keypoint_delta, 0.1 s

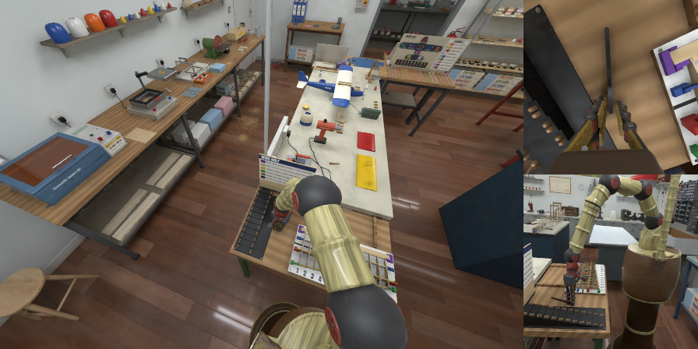R 98 1018 411, 0 100 0, 75 0 -67, 17. Base. Camera 1040, 0 78 62, 100 0 0

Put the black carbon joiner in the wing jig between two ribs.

R500500500512501489487501512 B500500500
